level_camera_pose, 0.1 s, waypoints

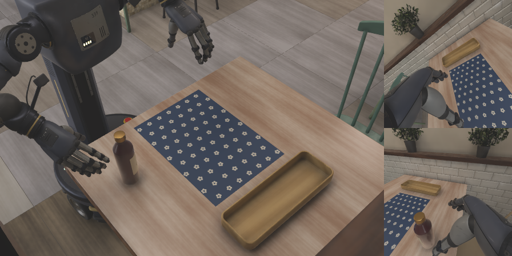R -288 775 670, 50 80 32, 63 -9 -77, 96, tips 15 -12 123, 21 106 124, 4 106 125, -13 107 122, -28 104 102. L -49 689 945, 0 100 0, -75 0 66, 96, tips 15 12 123, 21 -106 124, 4 -106 125, -13 -107 122, -28 -104 102. Base. Camera 1730, -3 73 69, 100 5 0
R428694418550580532563491423096t500500500i500500500m500500500r500500500l500500500 L488672486500600500425500566096t500500500i500500500m500500500r500500500l500500500 B500500500

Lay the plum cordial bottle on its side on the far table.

R429698419560570538560491421096 B499500500
